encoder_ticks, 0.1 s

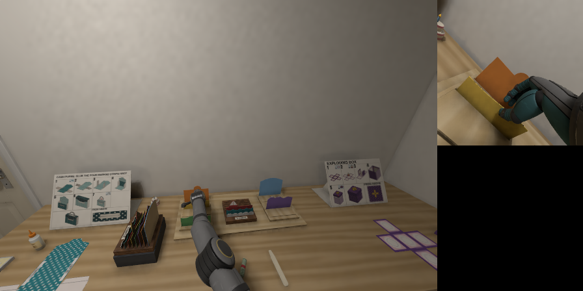R joints -36 77 -50 40 40 24 12, 741 204 90, 27 0 -96, 96 2 27, 14, tips 13 26 104, 17 53 105, 4 53 105. Torso joints 533. Base. Camera 32 150 743, 92 -10 -38, -11 -99 0
1640,2924,1484,2499,2500,2325,2183,14,13,26,104,17,53,105,4,53,105,533,0,0,2048

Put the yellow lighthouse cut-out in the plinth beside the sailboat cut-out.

1638,2935,1488,2504,2500,2309,2185,8,13,29,104,17,48,105,4,49,105,533,0,0,2048
